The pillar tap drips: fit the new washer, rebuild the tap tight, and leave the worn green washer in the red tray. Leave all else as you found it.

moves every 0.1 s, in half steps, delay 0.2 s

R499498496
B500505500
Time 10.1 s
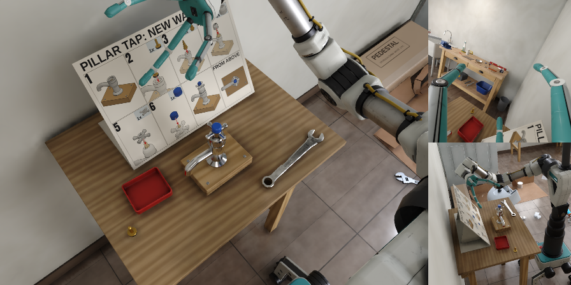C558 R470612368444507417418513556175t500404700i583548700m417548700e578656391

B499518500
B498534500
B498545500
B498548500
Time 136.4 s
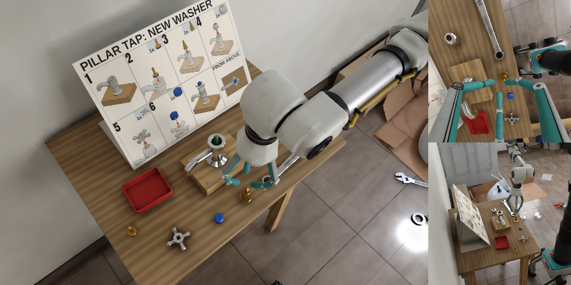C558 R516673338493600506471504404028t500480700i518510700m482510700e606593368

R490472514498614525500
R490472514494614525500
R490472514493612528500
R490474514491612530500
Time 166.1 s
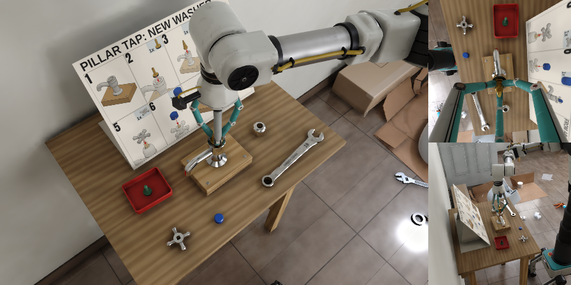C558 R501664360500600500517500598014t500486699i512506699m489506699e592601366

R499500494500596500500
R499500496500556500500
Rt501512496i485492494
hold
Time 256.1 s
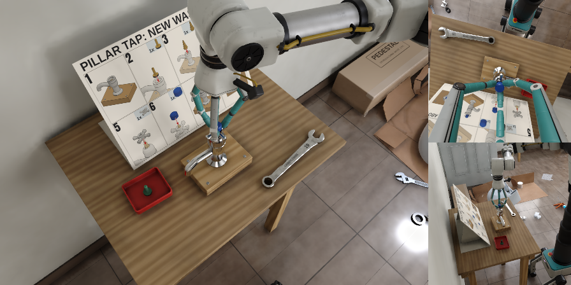C558 R501655360500600500402499481016t500486698i512507699m488509699e592590369

R500498498500646500500
R502498498502646500500e501516496
R502496498502646500500
R502496498500646500500
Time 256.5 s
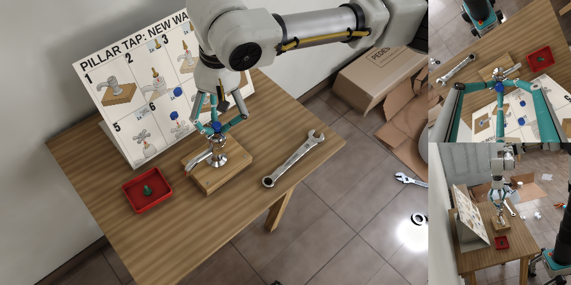C558 R501655360500600500418500557016t500485699i513506699m488509699e591594368

R502496498500644500500i485495495
R502496498500644500500e503516495
R502498498500646500500
R502498498500646500500
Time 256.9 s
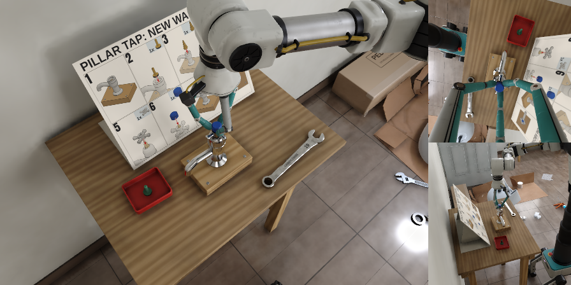C558 R501655360500600500484500599016t500485699i513507699m488509699e591597367

R502498498500646500500i484495494
R502496498500638498500
R502496498500600498500
R501496496500558500500
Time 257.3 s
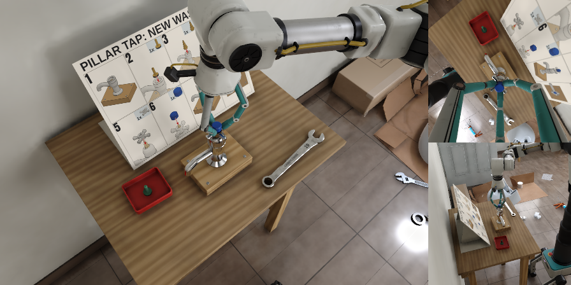C558 R501655360500600500559500581016t500485699i512506699m488508699e591600366

hold
hold
hold
hold
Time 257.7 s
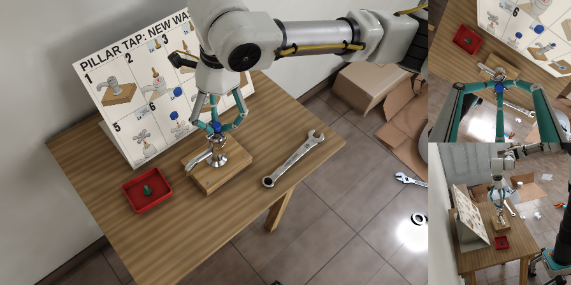C558 R501655360499600500577501563016t500485699i512507699m488508699e591602366

R501496496502496498500t500507498i489496496m510493496
R501496496502486498500t500502500i496499499m503498499
R501496496500450500500t500499500i500501500m499500500e503484506
R501498496500408500500i501501500m499501500
R501498496500376500500t500499500i501501500m499501500
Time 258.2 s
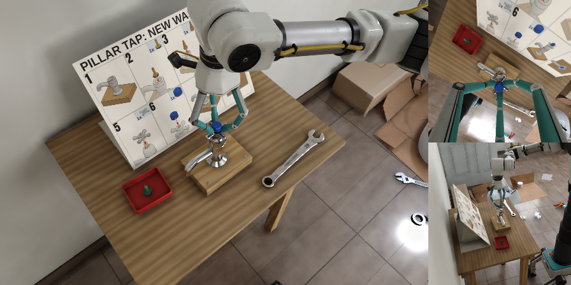C558 R501655360500600500575500566018t500484699i513507699m487508699e590601366

R499498496500360500500t500498500i502501500m498502500
R497498496500356500500
R498496498500354500500i501499499e506474509
R500498498500354500500i502501500m498501500
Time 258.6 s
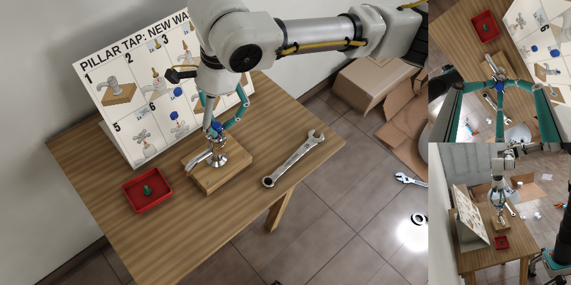C558 R501655360500600500520500598023t500481699i515509700m485510699e591598367

R500498498500352500500m498500500
R499498496500352500500
R499498496500352500500t500499500
R499496496500352500500
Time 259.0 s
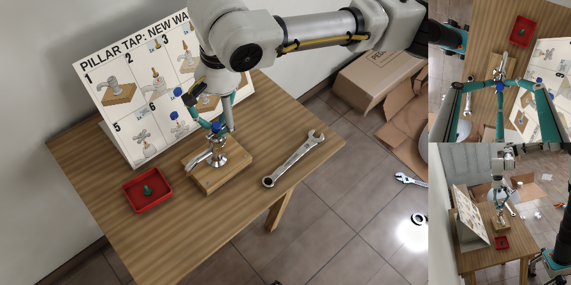C558 R501655360500600500443500582027t500481699i517510699m483511700e591594368

R500498498500352500500e505478505
R500498498500354500500
R500498498500354500500
R499498496500354500500
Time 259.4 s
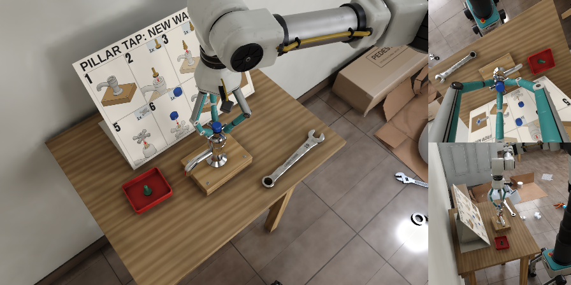C558 R501655360500600500401500515027t500480699i517510699m483510700e592591369

R499498496500352500500
R499496496500352500500e501480504
R499496496500352500500
R499496496500352500500
